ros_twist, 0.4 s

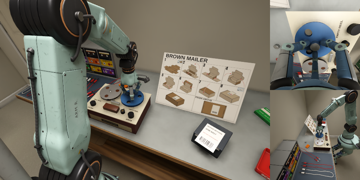R 394 1 947, -1 0 -100, -82 57 1, 36, tips 0 -26 146, 22 13 147, -23 13 147. Base. Camera -108 -242 1454, 69 31 -65, 33 -94 -8

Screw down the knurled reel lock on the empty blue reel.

twist: {linear: {x: 0.000, y: 0.000, z: 0.000}, angular: {x: 0.00, y: 0.00, z: -0.07}}
gripper: {position: 0.024}
thumb: {thumb_x: 0.000, thumb_y: 0.015, thumb_z: 0.000}
index: {index_x: -0.011, index_y: -0.009, index_z: 0.002}
middle: {middle_x: 0.013, middle_y: -0.008, middle_z: 0.000}
cmd_vel: {linear: {x: 0.000, y: 0.000}, angular: {z: 0.000}}
